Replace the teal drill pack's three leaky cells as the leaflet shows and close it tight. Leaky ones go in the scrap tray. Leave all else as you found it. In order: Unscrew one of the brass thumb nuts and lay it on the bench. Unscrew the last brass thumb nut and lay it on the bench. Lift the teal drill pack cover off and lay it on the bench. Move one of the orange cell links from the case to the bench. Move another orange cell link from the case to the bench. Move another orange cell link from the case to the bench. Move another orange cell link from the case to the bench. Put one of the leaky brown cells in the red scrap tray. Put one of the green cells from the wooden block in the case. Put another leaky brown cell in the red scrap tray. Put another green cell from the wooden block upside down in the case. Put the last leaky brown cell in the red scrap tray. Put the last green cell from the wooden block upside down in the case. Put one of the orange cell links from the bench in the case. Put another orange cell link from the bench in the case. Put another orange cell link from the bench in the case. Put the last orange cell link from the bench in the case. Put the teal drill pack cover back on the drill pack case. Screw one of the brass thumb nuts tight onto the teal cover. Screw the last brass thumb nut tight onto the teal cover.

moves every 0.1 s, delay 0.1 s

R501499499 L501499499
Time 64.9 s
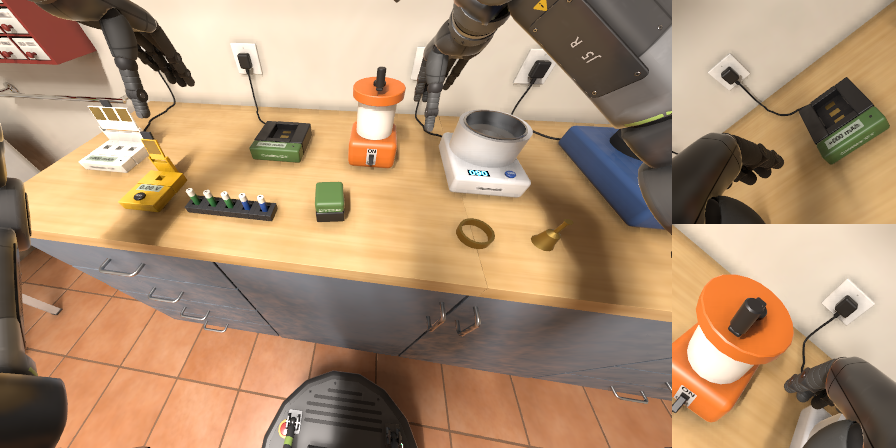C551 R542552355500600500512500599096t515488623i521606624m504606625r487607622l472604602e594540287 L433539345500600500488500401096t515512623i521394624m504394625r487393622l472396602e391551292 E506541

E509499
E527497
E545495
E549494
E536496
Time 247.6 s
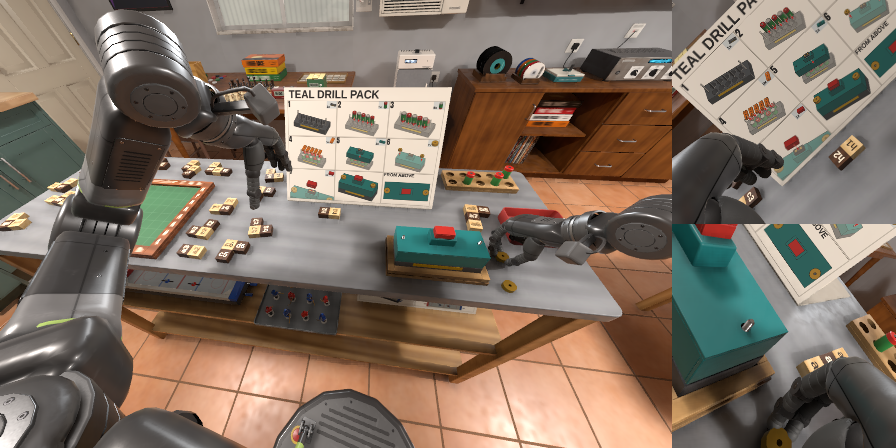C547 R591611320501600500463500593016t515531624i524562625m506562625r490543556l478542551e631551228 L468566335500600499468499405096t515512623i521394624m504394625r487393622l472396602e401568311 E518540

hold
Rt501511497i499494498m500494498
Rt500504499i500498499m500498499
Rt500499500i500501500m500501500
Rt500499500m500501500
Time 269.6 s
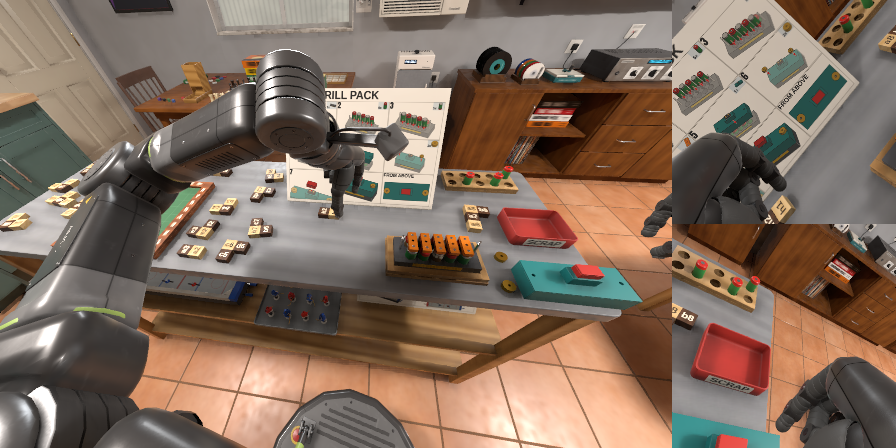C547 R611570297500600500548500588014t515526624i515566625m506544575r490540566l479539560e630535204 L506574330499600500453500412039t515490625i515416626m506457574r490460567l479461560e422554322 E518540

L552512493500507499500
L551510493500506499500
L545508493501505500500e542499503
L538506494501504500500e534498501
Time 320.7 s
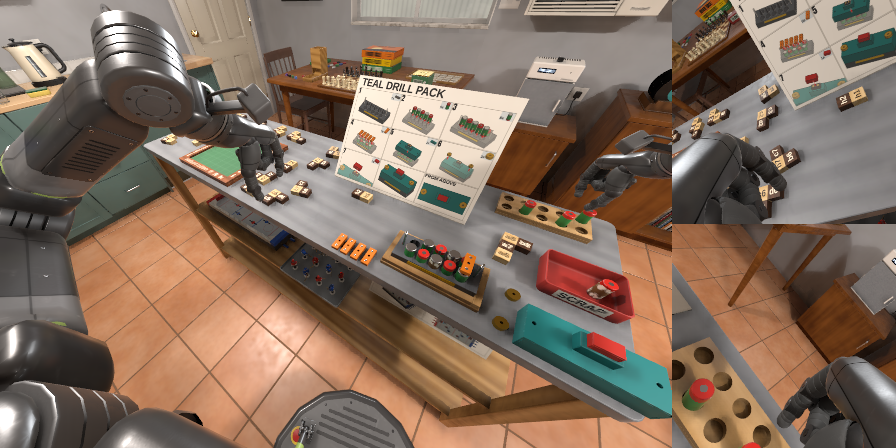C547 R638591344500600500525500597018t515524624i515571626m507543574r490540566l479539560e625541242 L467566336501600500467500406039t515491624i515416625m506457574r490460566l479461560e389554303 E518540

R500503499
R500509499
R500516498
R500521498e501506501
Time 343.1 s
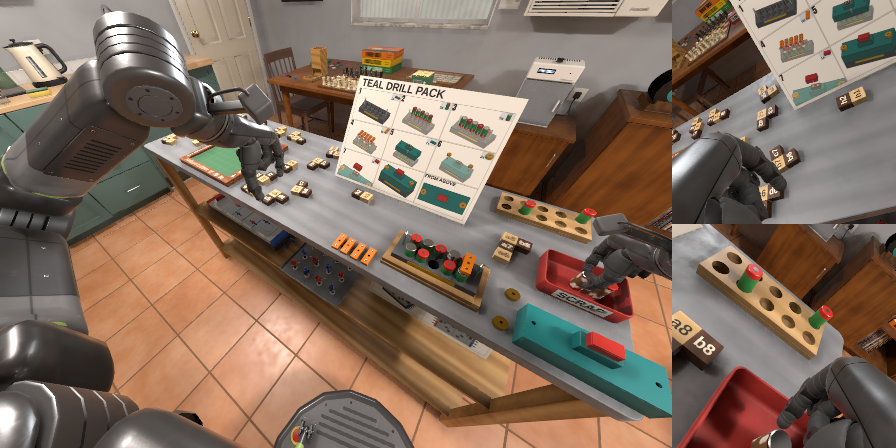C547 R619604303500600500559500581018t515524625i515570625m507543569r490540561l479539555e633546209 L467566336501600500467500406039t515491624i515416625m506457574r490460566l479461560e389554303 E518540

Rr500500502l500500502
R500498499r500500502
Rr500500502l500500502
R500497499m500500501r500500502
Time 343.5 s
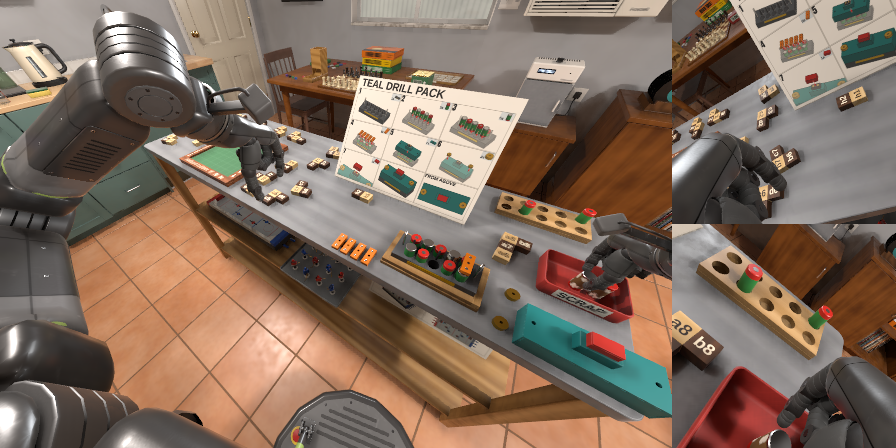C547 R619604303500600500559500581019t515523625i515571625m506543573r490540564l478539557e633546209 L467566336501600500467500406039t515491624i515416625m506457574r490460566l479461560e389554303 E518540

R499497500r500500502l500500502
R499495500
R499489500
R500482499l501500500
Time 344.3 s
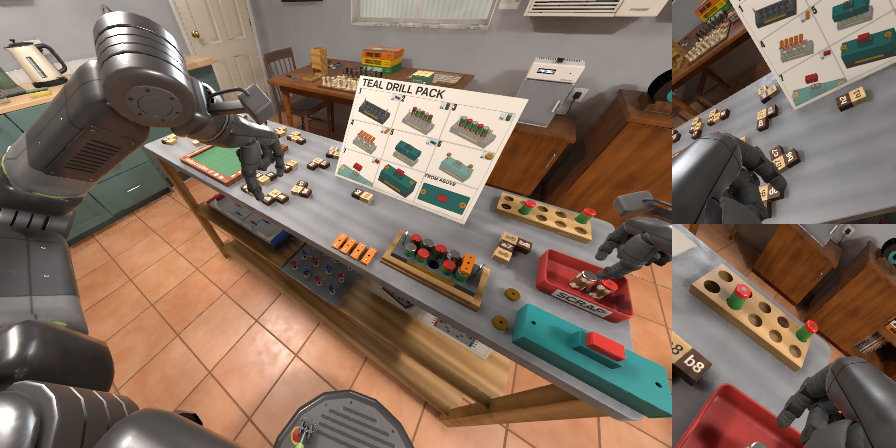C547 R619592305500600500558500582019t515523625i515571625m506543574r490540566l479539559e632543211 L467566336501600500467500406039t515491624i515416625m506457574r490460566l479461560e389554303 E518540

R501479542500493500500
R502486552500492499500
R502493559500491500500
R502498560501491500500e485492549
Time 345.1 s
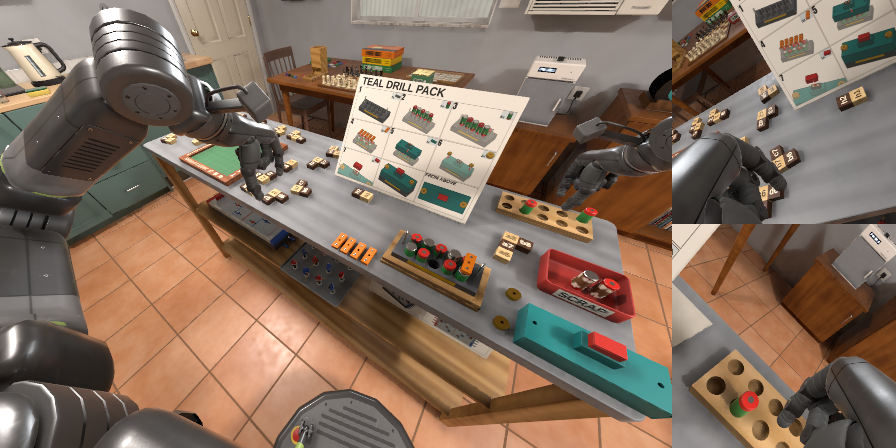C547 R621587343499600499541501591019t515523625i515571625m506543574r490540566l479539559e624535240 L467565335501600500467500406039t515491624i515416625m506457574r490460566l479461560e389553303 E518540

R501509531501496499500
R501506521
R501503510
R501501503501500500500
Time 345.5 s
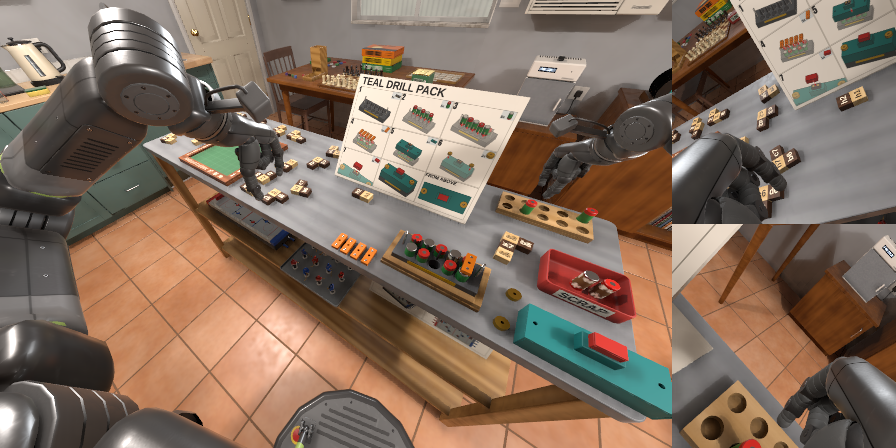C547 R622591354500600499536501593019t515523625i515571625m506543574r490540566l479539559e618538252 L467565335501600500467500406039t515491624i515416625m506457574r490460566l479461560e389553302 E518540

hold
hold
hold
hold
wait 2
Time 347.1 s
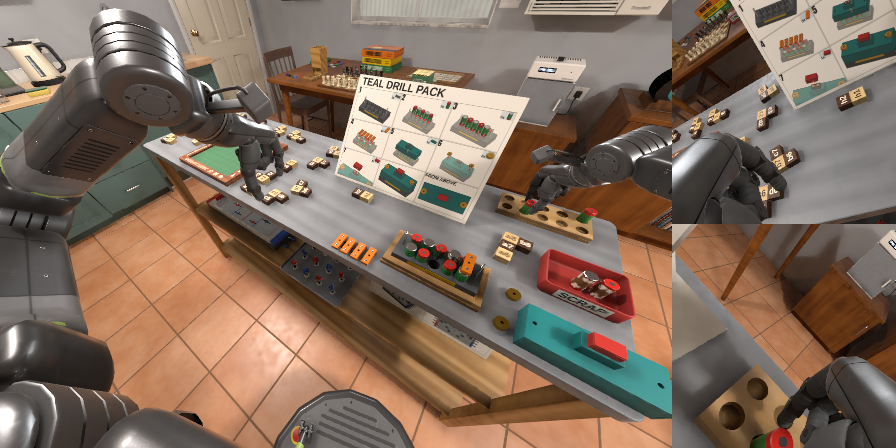C547 R622604354500600500536500593019t515523625i515571625m506543574r490540566l479539559e618544253 L467565335501600500467500406039t515491624i515416625m506457574r490460566l479461560e389553303 E518540

hold
Rt500504500i500497500
Rt500506500i500495500
Ri500495500
Rt500505500i500495500
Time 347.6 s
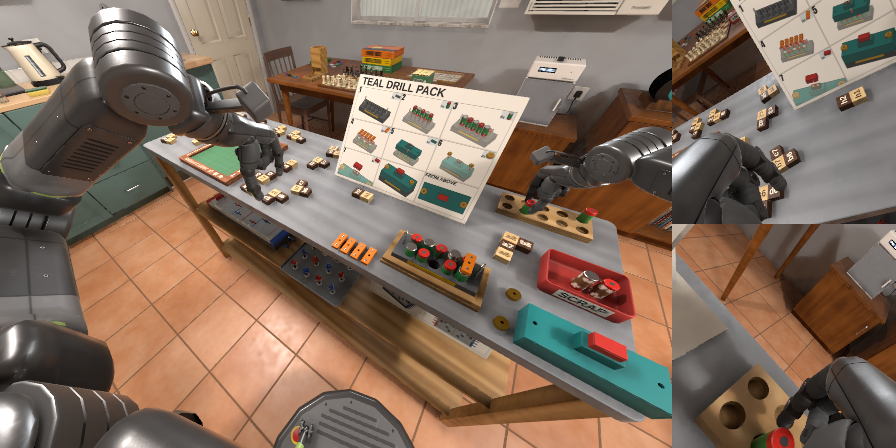C547 R622604354500600500536500593013t515528625i515568626m506543574r490540566l479539559e619544253 L467565335501600500467500406039t515491624i515416625m506457574r490460566l479461560e389553303 E518540

Rt500505500i500495500
Ri500494500
Rt500503499i500496499
Rt501510497i501490497m500500498r500501498l500500498
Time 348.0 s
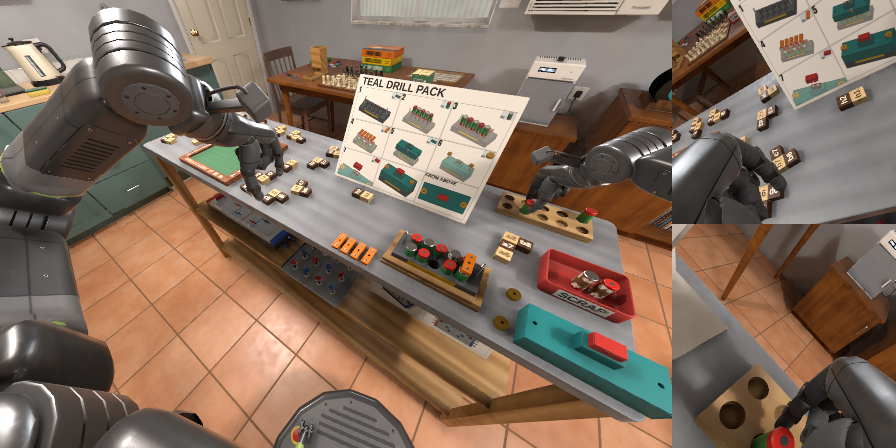C547 R622604354500600500536500593008t515530625i515564626m506543574r490540566l479539559e619544253 L467565335501600500467500406039t515491624i515416625m506457574r490460566l479461560e389553303 E518540

Rt502516494i503484494m500500497r500500497
Rt502518494i503484494m500500497r500500497l501500497
Rt502518494i503483494m500500497r500500497
Rm500500497r500500497l501501498
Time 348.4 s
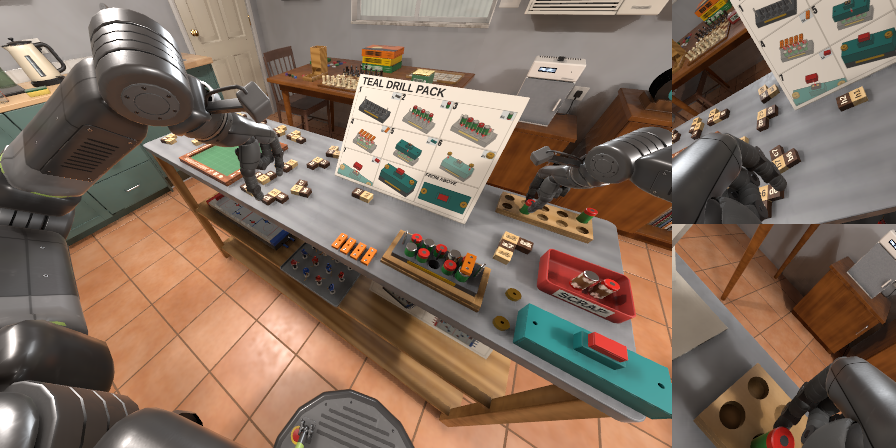C547 R622604354500600500536500593007t515531624i516563625m506543571r490540562l479539556e619544253 L467565335501600500467500406039t515491624i515416625m506457574r490460566l479461560e389553303 E518540

Rm500500497r500500497l500500498
Rm500500497r500500497l500500498
hold
Rm500500497r500501497l500501498
R500494499 L504499499500500499500t500495500i500505500
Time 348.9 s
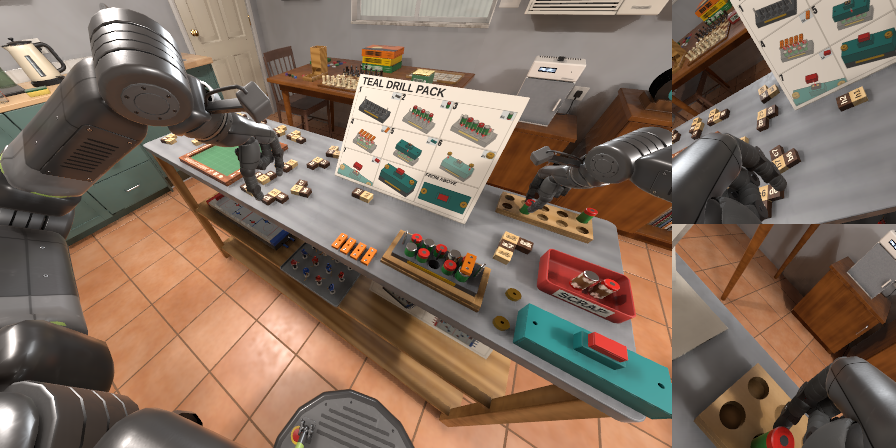C547 R622604354500600500536500593007t515531624i516563625m506543567r490540559l479539554e619544253 L467565335501600500467500406039t515491624i515416625m506457574r490460566l479461560e389553302 E518540

R500487499m500500497l500501498 L511499498499499495500t500489500i500511500
R500478499 L521500496497499490500t500489500i500512500
R500473499m500501498r500501499l500501499 L530501495496498483500t500491500i500505500
R499468498501500502500 L538502495494498476500t500498500i500504500
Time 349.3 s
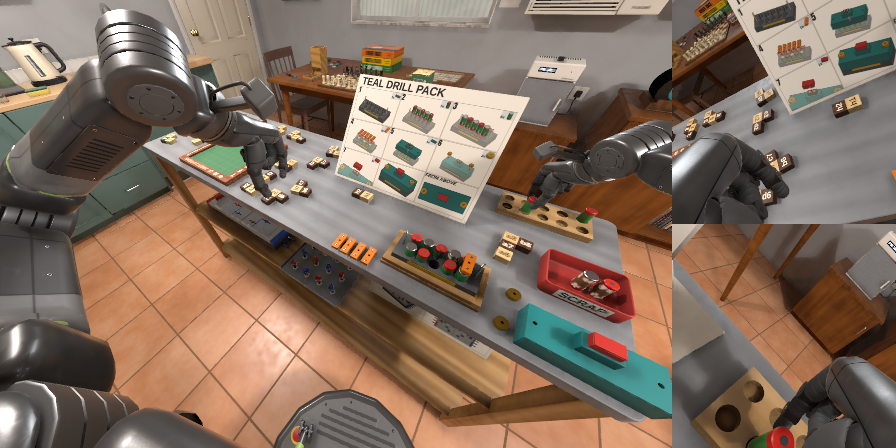C547 R622601354500600500536500593007t515531624i516563625m506544564r490541557l478541552e618542253 L471565335506600498468501405026t515482625i515426626m506457574r490460566l479461560e390554304 E518540

R498466497501499505500 L543503494493497469500t500497500
R494461493503498511500r499502499e505490489 L546504494492497465500i500505499l500500499e493518494
R487459487505498518500e509493481 L545505494492497463500t500491498i500510498m500500498r500500498l500500498
R477459479507498525500 L544506494492497462500t500499500i499500500m500500501r500499500l501500500
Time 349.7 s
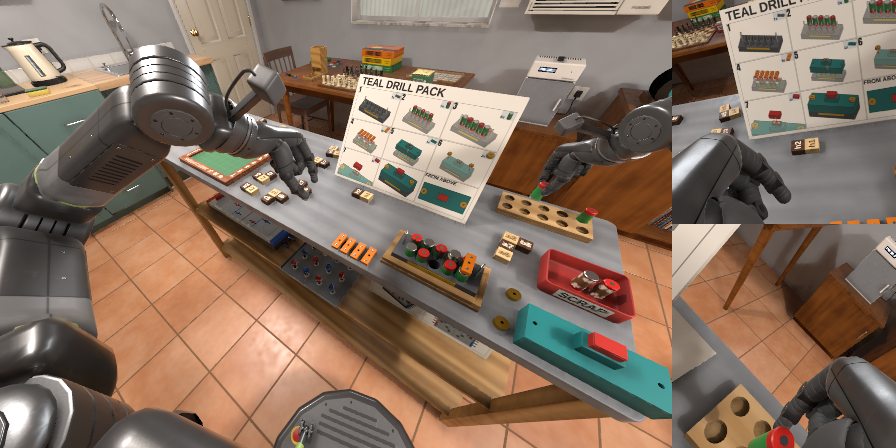C547 R620587353491600502535501594007t515531624i516563625m506545563r490543556l478541551e620538248 L490567332546588489472503404018t515477625i516431625m506457574r490460566l479461559e390561303 E518540

R467465472508497531500 L543506494491496462500m500500501r500500501l500500501
R460474468508496535500 L544507494491496462500r500500501l500500501
R457482466509495538500 L546507493491496462500i500498500
R455488467509495539500e518526461 L549509492492497463500
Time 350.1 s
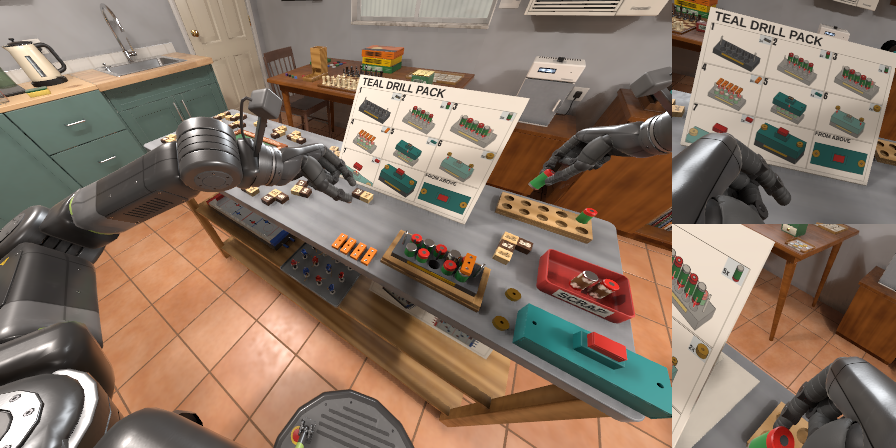C547 R609575345459591511531503595007t515531624i516563625m506545563r490543556l478541551e626541239 L506568331578560484478503403018t515476624i515430625m506457574r490460566l479461560e390569302 E518540

R454493467510495539500e515529462 L551508491492497464500
R451496468510495540500e512532464 L549507492493497467500
R449499468510496540500 L544505493494497473500
R447501470509496538500 L535503494496498482500
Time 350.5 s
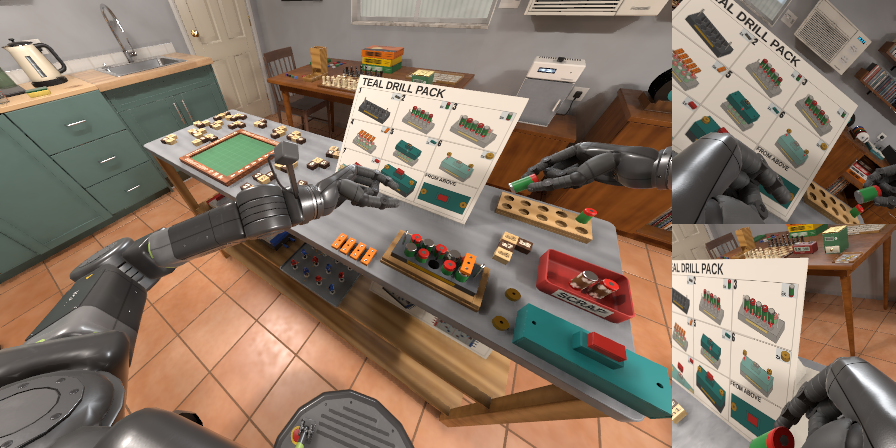C547 R590571334421559517523503597007t515531624i516563625m506545563r490543556l478541551e632551224 L525570328597518483482501402018t515476625i515430625m506457574r490460566l478461560e402592303 E518540

R446502473508496534500 L525501496498498490500
R448503478507497529500e497544491 L515500497
R452504485505498524500e494547499
R460503492504498518500t503518494m500501500e492543505 L501499499
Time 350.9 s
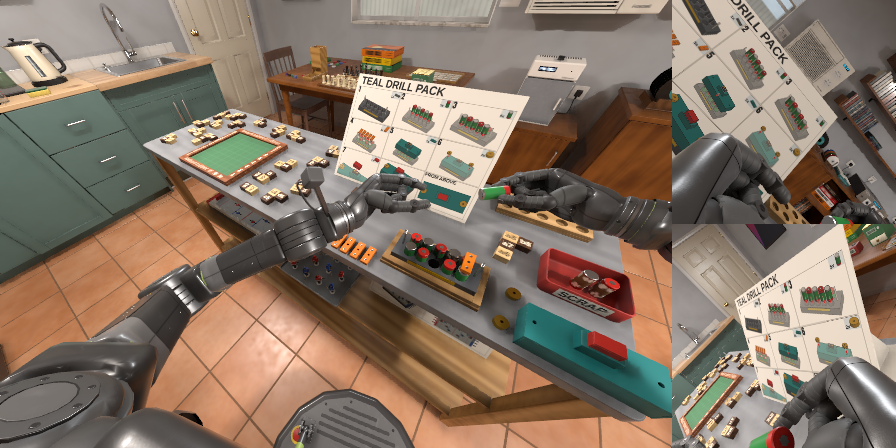C547 R567570324402513517517501598007t515532624i516563625m506545563r490543556l478541551e632570217 L537570326599500485485500401018t515476625i515430625m506457574r490460566l478461560e418608301 E518540

R469502497e493530508
R479499500501499504500
hold
R496499499500500501500
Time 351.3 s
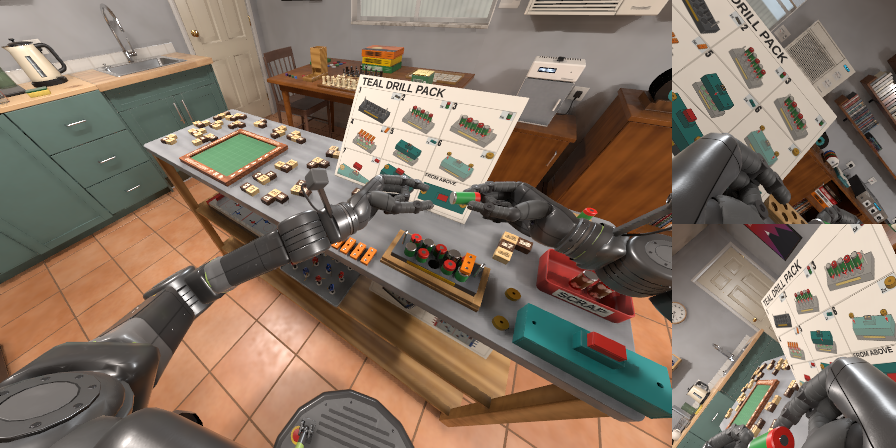C547 R557570323401501516516500599008t515532624i516563625m506545563r490543556l478541551e630577219 L537570326599500485485500401018t515476625i515430625m506457574r490460566l478461560e418609301 E518540

hold
hold
hold
hold
R498499499
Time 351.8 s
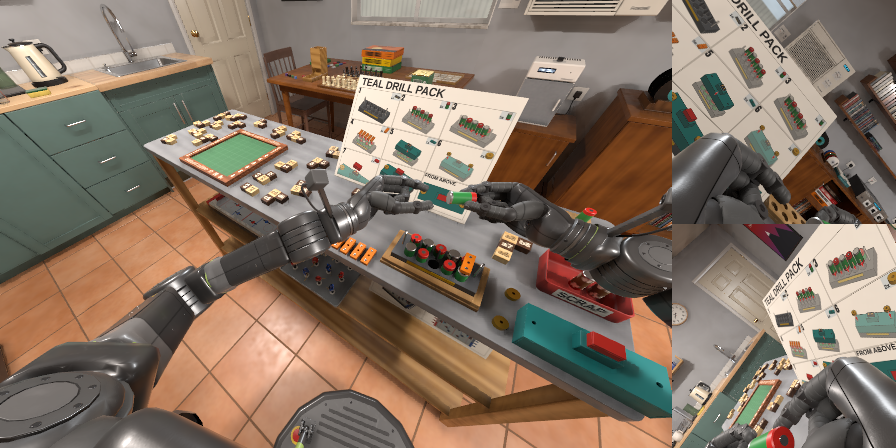C547 R557570323401500516516500599008t515532624i516563625m506545563r490543556l478541551e630578219 L537570326599501485485500401018t515476625i515430625m506457574r490460566l478461560e418609301 E518540

L498499500
R498499500
L498499500
hold
hold
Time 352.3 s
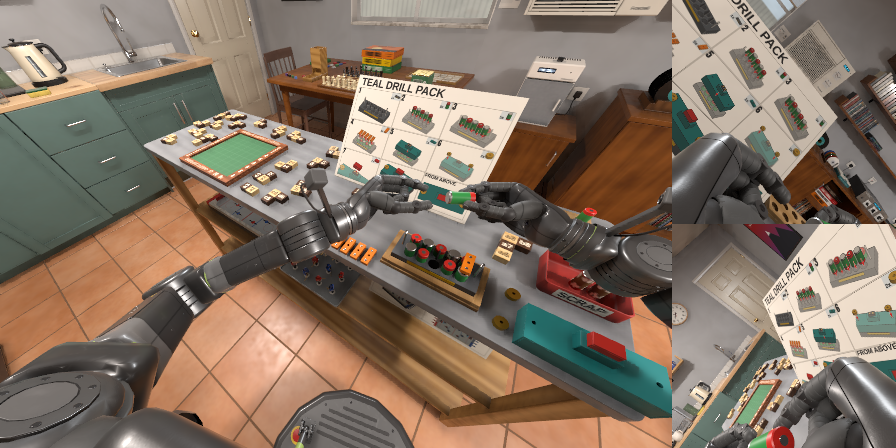C547 R556570323401500516516500599008t515532624i516563625m506545563r490543556l478541551e630578220 L537570326599501485485500401018t515476625i515430625m506457574r490460566l478461560e418609301 E518540

L505499498
L512499497
Rt504518494 L519499496
L521499496
L520498496
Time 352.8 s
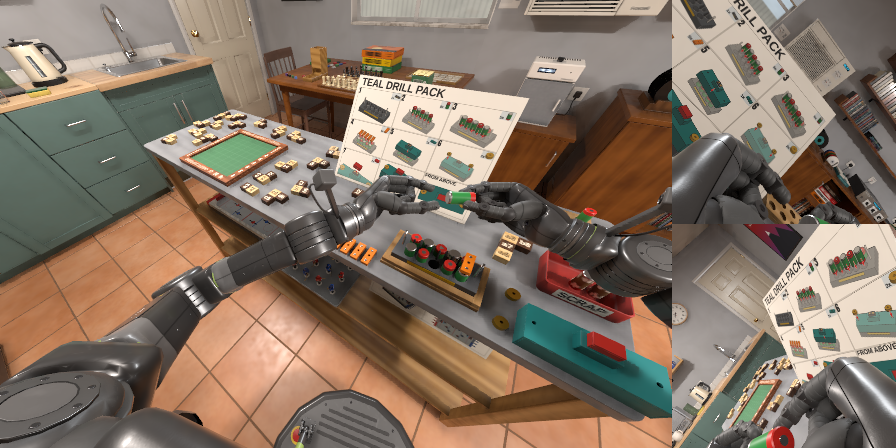C547 R556570323401500516516500599008t516532624i516563625m506545563r490543556l478541551e630578220 L541570326599500485485500401018t515476625i515430625m506457574r490460566l478461560e422610301 E518540

L515498497
L508498497
hold
hold
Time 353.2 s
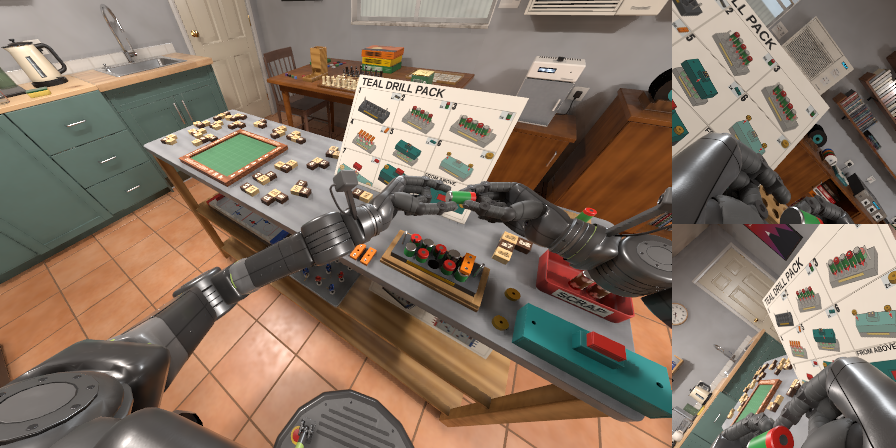C547 R556570323401500516516500599008t517532624i516563625m506545563r490543556l478541551e630578220 L547570325599501485485500401018t515476625i515430625m506457574r490460566l478461560e430612302 E518540

L499499500
hold
Lt500494500i500504500
hold
Rt501518494 Lt500494500i500504500
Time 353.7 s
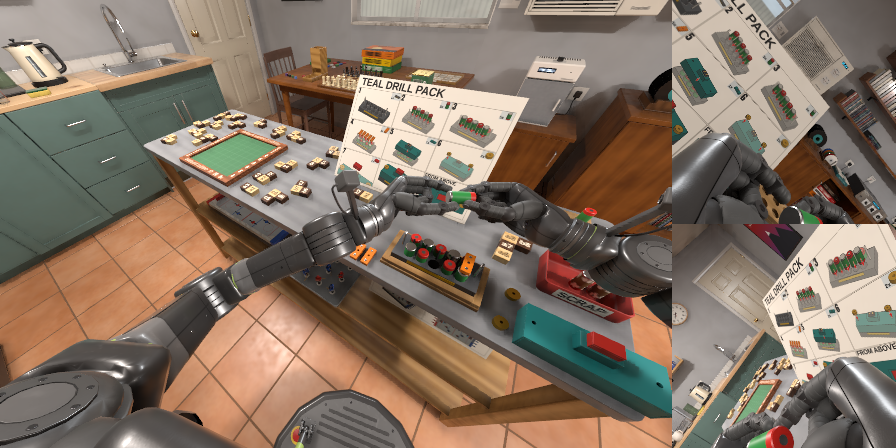C547 R556570323401500516516500599008t517532624i516563625m506545563r490543556l478541551e630578220 L547570325599501485485500401017t515475625i515430625m506457574r490460566l478461560e430612302 E518540

Lt500495500i500505500
Lt499500500
Li500505500
Lt500497499i500501500
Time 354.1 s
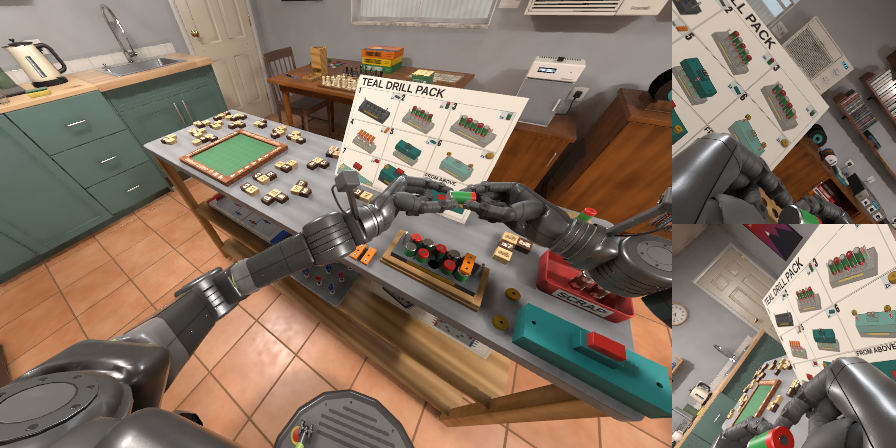C547 R556570323401500516516500599008t516532624i516563625m506545563r490543556l478541551e630578220 L547570325599501485485500401010t515471625i515435625m506457574r490460566l478461560e430612302 E518540

Lt501489497i501506498m500500499r500500499l500500499
Lt502483495i502512496m500500497r500500497l501500497
Lt502481494i503516494
Lm500500497r500500497l501499497
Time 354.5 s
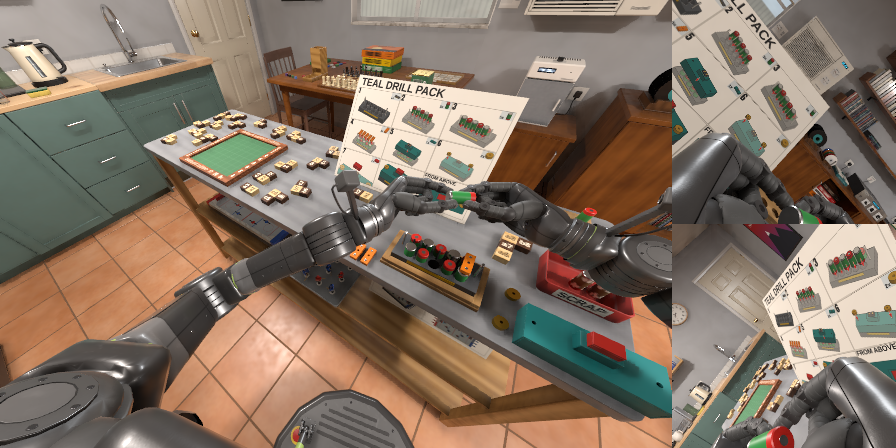C547 R556570323401500516516500599008t516532624i516563625m506545563r490543556l478541551e630578220 L547570325599501485485500401008t515469624i515437625m506456573r490460565l479461559e430612302 E518540

Li502515495m500500497r500500497l501499497
Lm500500497
Lm500500497r500500497l500500498
hold
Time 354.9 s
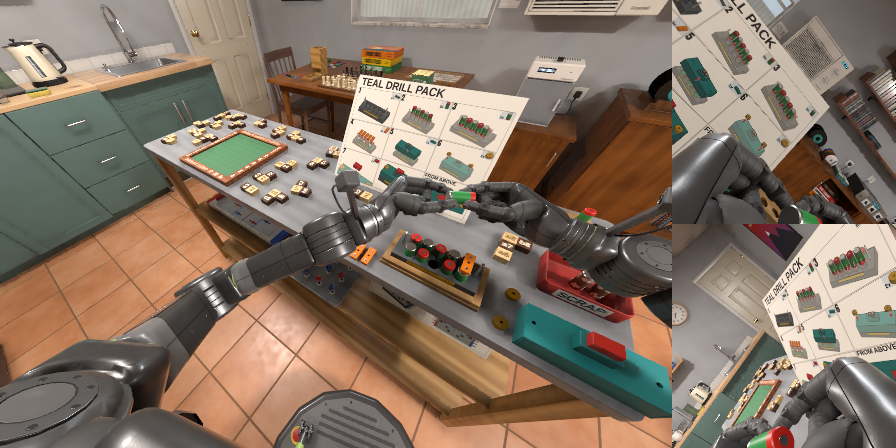C547 R556570323401500516516500599008t516532624i516563625m506545563r490543556l478541551e630578220 L547570325599501485485500401007t515469624i515438625m507456569r490460561l479460555e430612302 E518540

Rt502513496i501487496 Lm500500497r500499497l500500498
Rt500504499i500495499
Rt500499500i500501500 Lm500500497r500499498l500499498
Rt500499500
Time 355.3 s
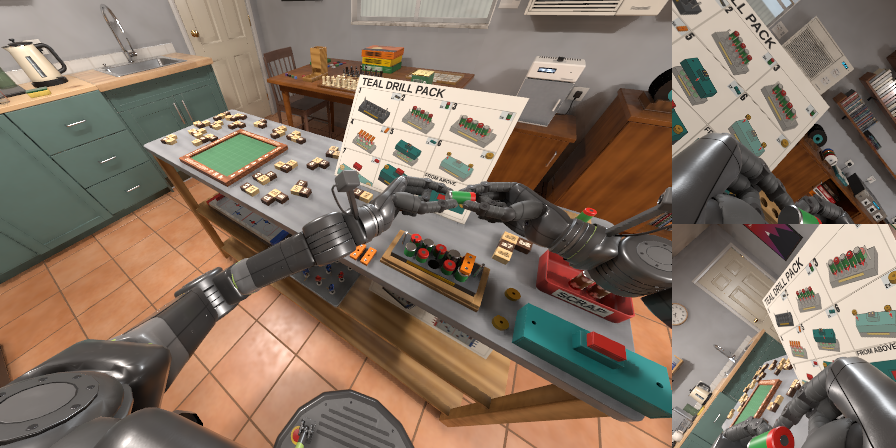C547 R556570323401500516516500599009t516531624i516564626m506545563r490543556l478541551e630578220 L547570325599501485485500401007t515469624i515438625m507456566r490459558l479460553e430612302 E518540

Rt500498500i500501500 Lm500499498r500499499
Rt500498500i500502500
Rt500494500i500505500m500499502r500499501l500499501
Rt500493500i500508500m500499505r500499502l500499504 Lm500499499r499499499l500499499
Rt500494500i500505500m500500506r500498506l500499503
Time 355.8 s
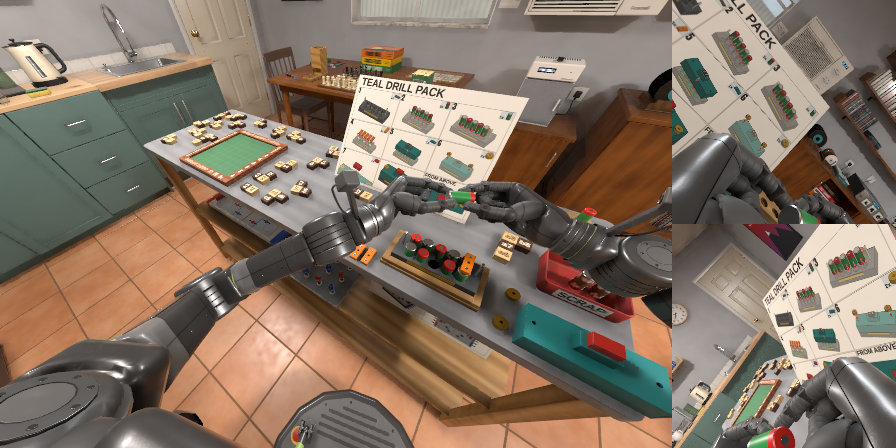C547 R556570323401500516516500599014t516528624i516567626m506545563r490543556l478541551e630578220 L547570325599501485485500401008t515469624i515437625m507455564r490458557l478459552e430612302 E518540

Ri499502500m500500506r500499504l501499506
Rm500500505r500499507
Rm500499505r500499505l501499504
Rr500499503
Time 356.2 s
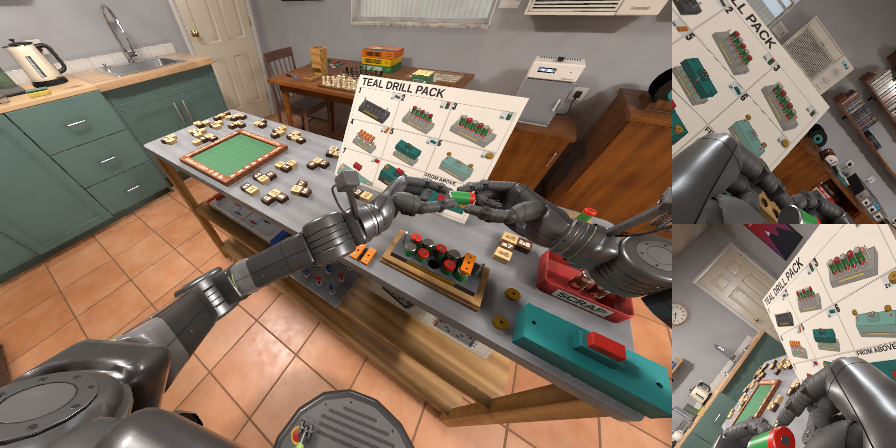C547 R556570323401500516516500599022t515522624i515572626m506544571r490541562l478540557e630578220 L547570325599501485485500401008t515469624i515437625m507454563r490458556l478458551e430612302 E518540

R499499499r500500502
Rr500500501e499506499
R500499499
R500499499
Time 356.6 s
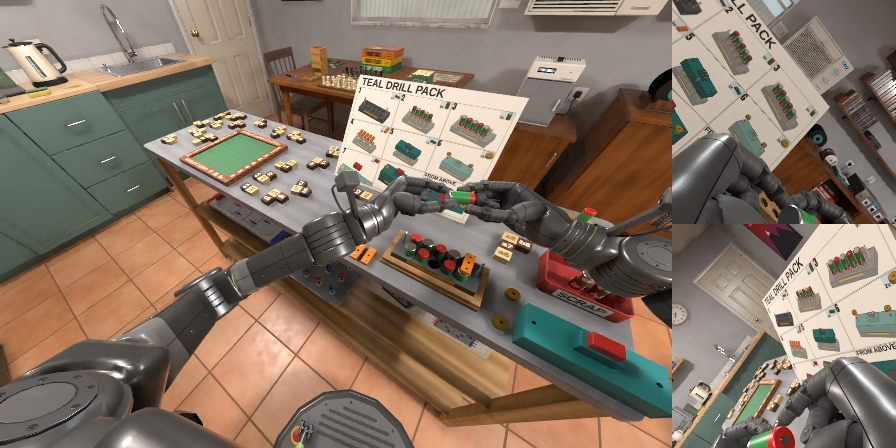C547 R556570323401500516516500599021t515522624i515573626m506544574r490540566l479539559e630578220 L547570325599501485485500401008t515469624i515437625m507454563r490458556l478458551e430612302 E518540

R501498499
R503498499e498506498
R508498498e498509495
R515499497e498511492
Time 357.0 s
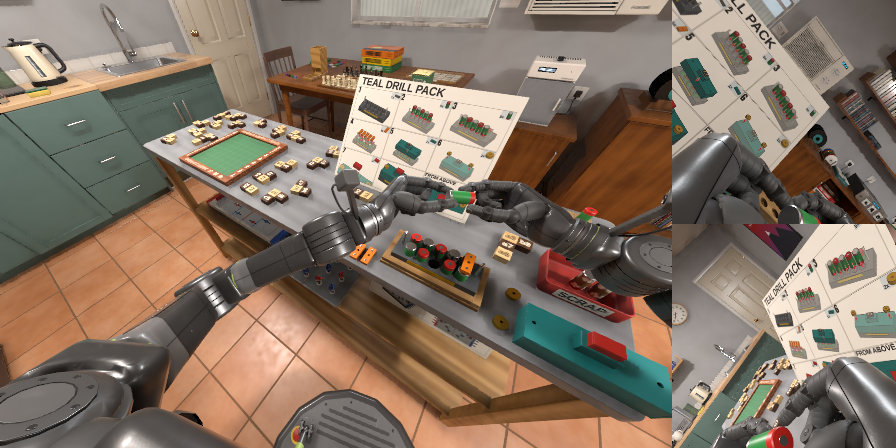C547 R557570323401500516516500599021t515522624i515573626m506544574r490540566l479539559e629579219 L547570325599501485485500401008t515469624i515437625m507454563r490458556l478458551e430612302 E518540

R522499496e498510489
R527499495500500498500e499506487
R531497493498501491500
R534496490495503483500 L497500499
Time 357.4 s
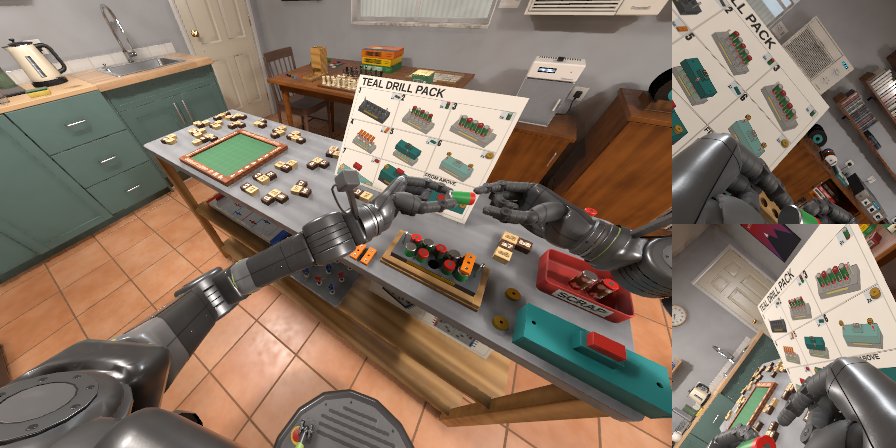C547 R565570322401501516516500599021t515522624i515573626m506544574r490540566l479539559e629583215 L547570325599501485485500401008t515469624i515437625m507454563r490458556l478458551e430612302 E518540

R535494487492505474500 L491499500
R534494484490506469500 L485499501501501500500
R531493482489506465500 L484498500504504504500e475481509
R529494482488506464500 L488497498508507508500e473468518
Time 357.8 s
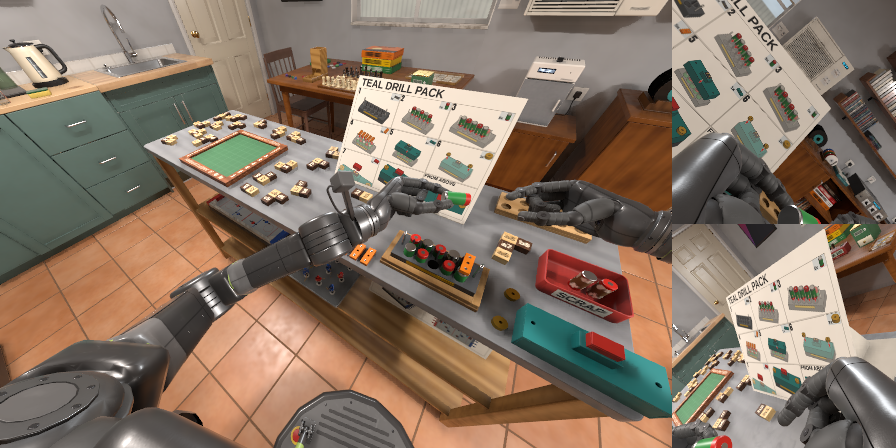C547 R578570317407530520522504598021t515522624i515573626m506544574r490540566l479539559e632570208 L545570325599501484484500401008t515469624i515437625m507454563r490458556l478458551e427612302 E518540

R527495482488506464500 L494496494513511514500
R526495482488507464500 L500497491516514518500
R524496482488507464500 L504498489519516522500
R523496482489506465500 L506499488521517524500
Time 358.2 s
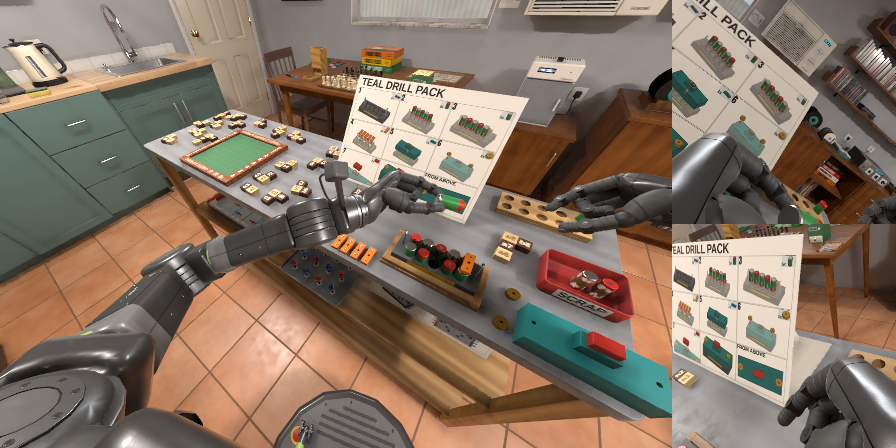C547 R590570310431571518532507594021t515522624i515573626m506544574r490540566l479539559e633561206 L542570323595519474471511405008t515469624i515437625m507454563r490458556l478458551e418596310 E518540

R523496481489506465500 L507500490522518525500
R524497480489505466500 L507500490523519525500
R522497481490505469500 L507502491523519525500
R521499483491504474500 L508503490523519525500
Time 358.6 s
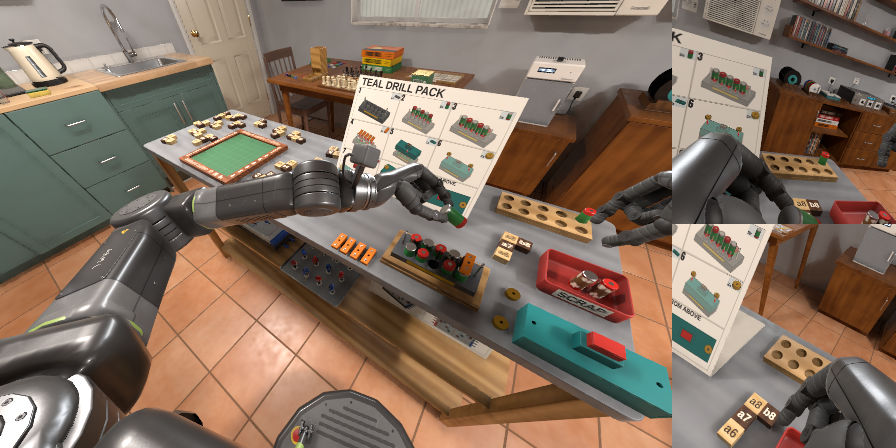C547 R601570303471595510544504590021t515522624i515572626m506544574r490540566l479539559e633557210 L545572319576554464446523419008t515469624i515437625m507454563r490458556l478458551e418571320 E518540

R517499486493503480500 L508505491523519526500
R513500490494501487500 L508506491522519525500
R506499494497500493500 L507508492522518525500
L506509492523518525500e537467504
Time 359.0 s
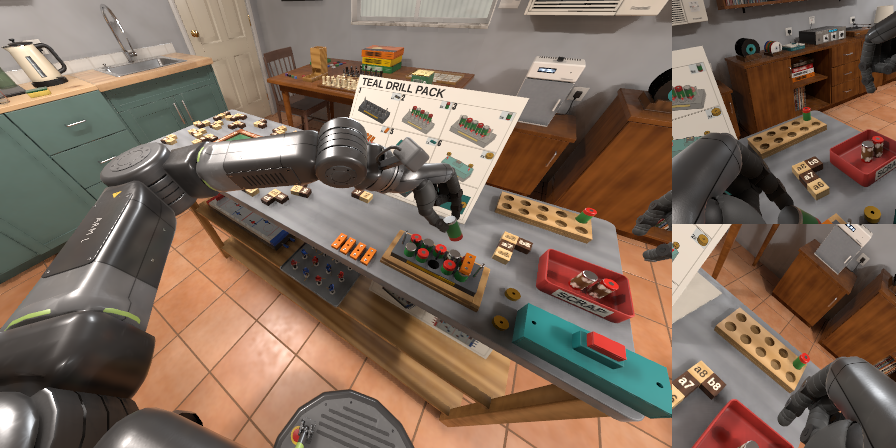C547 R610570297497600502549500587021t515522624i515572626m506544574r490540566l479539559e633555212 L547576316545584470421522443008t515469624i515437625m507454563r490458556l478458551e428553324 E518540

Re500497499 L505510493522518524500e538469501
L504512494519516521500e535473499
L503512496515513517500e530481498
L501512497512509512500
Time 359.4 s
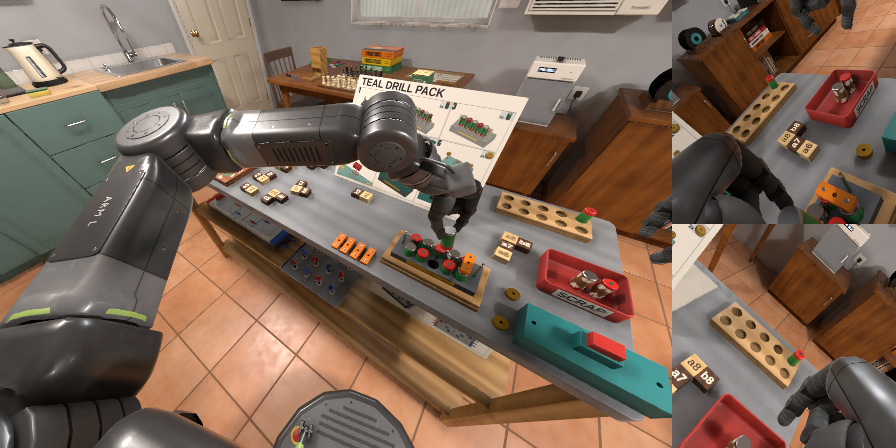C547 R611570297500600500549500587021t515522624i515572626m506544574r490540566l479539559e633554212 L548580314512599490406508467008t515469624i515437625m507454563r490458556l478458551e441542324 E518540

L500512498507505507500
L499513499
L499510499
hold
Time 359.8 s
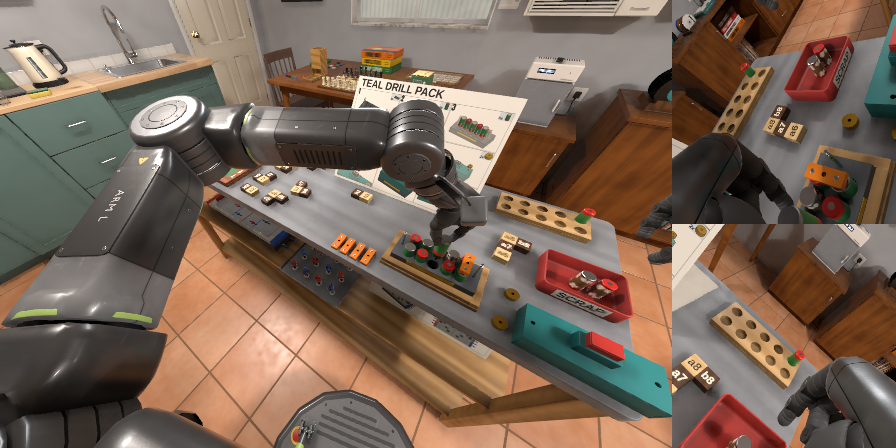C547 R610571297500600500549500587021t515522624i515572626m506544574r490540566l479539559e633555212 L548586314499600500403500476008t515469624i515437625m507454563r490458556l478458551e447540324 E518540

hold
hold
hold
L498500500
L498502500
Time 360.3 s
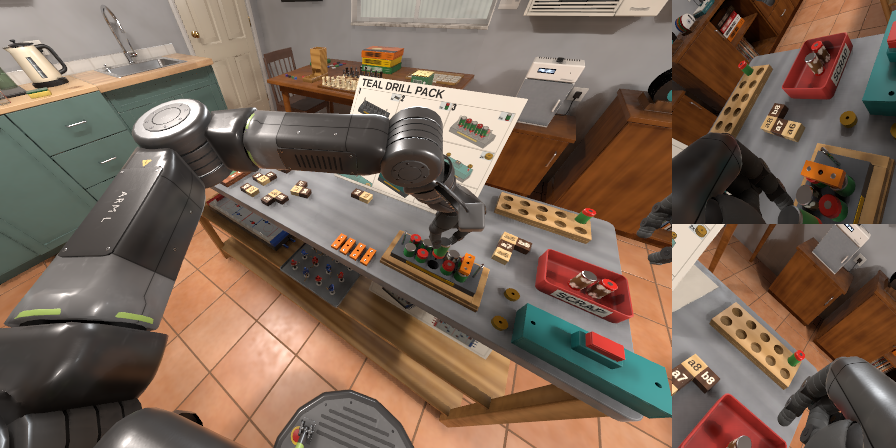C547 R610571297500600500548500587021t515522624i515572626m506544574r490540566l479539559e633555212 L548587314500600500403500476008t515469624i515437625m507454563r490458556l478458551e447541324 E518540

L498503500
L499503500
L499504500
L499505499
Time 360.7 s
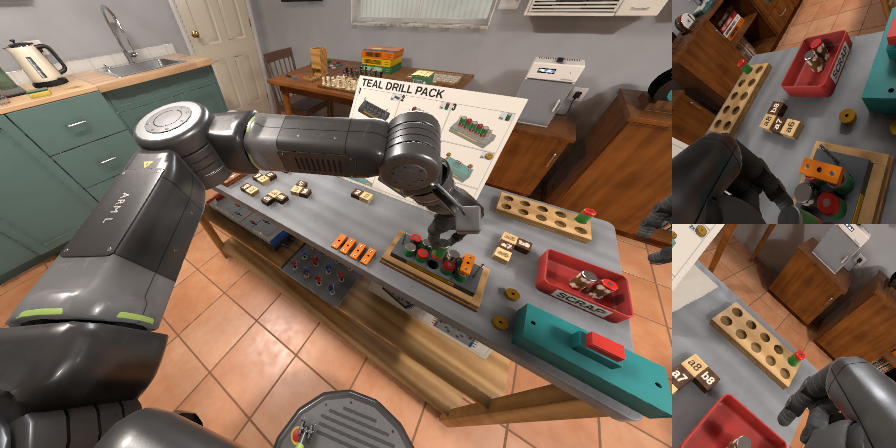C547 R610571297500600500548500587021t515522624i515572626m506544574r490540566l479539559e633555212 L548589314500600500403500476008t515469624i515437625m507454563r490458556l478458551e447542324 E518540

L499505499t503483495r500499500
L499505499
L499505499
L499506499
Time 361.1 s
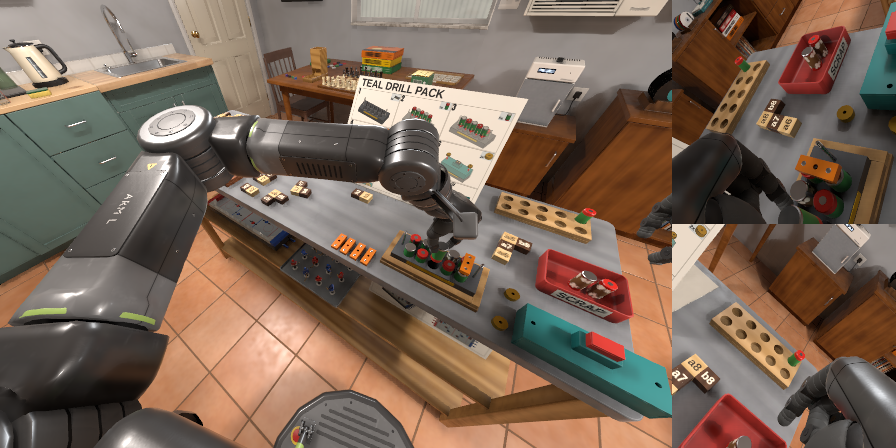C547 R610571297500600500548500587021t515522624i515572626m506544574r490540566l479539559e633555212 L548592314500600500403500476008t516469624i515437625m507454563r490457556l478458551e447543325 E518540

L499505499
L498505499
L498505499
L498505500
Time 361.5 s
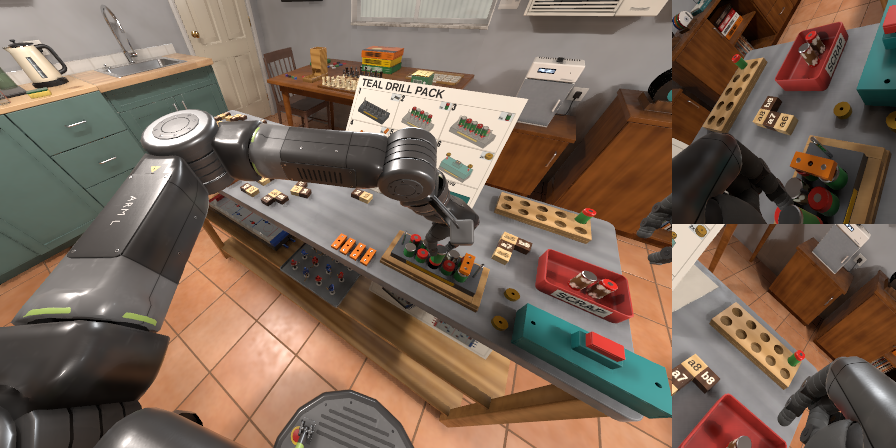C547 R610571297500600500548500587021t515522624i515572626m506544574r490540566l479539559e633555212 L548594314500600500403500476008t516469624i515437625m507454563r490457556l478458551e447544325 E518540

L499505500
L499504500
L499504499
L499504499
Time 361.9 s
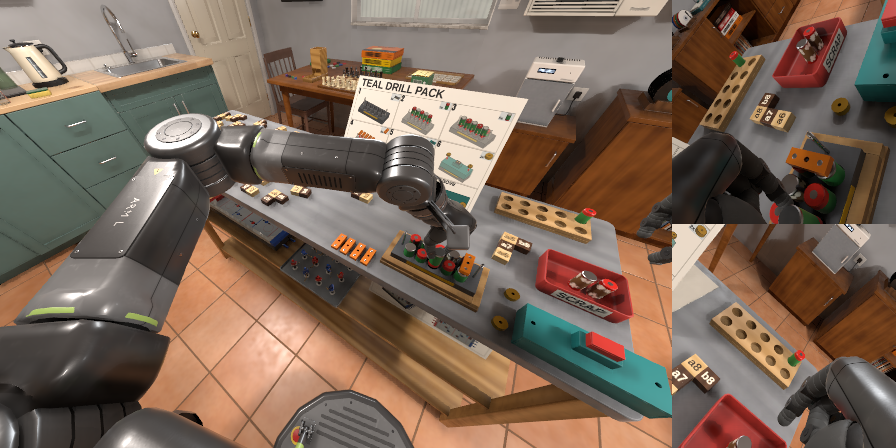C547 R610571297500600500548500587021t515522624i515572626m506544574r490540566l479539559e633555212 L548596314500600500403500476008t516469624i515437625m507454563r490457556l478458551e447546325 E518540

L499504499
L499504499
L499503499
L499503499
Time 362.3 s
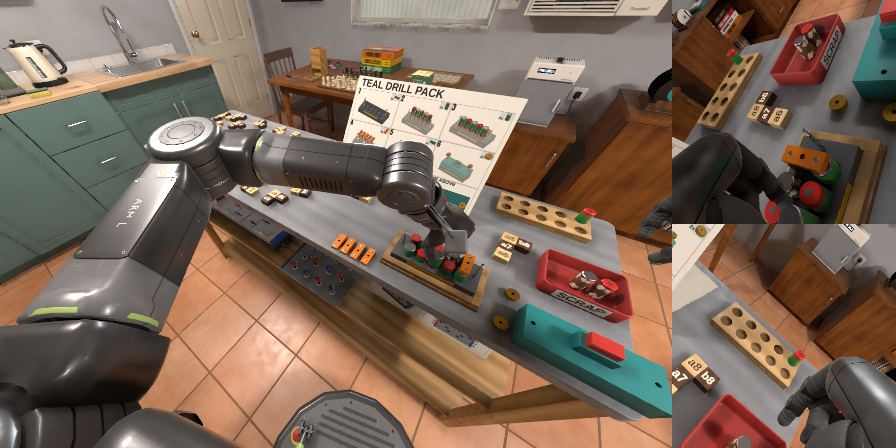C547 R610571297500600500548500587021t515522624i515572626m506544574r490540566l479539559e633555212 L548598314500600500403500476008t516469624i515437625m507454563r490457556l478458551e447547325 E518540

L498503500t501483495i503516495
L498504500
L498503500
L499503499
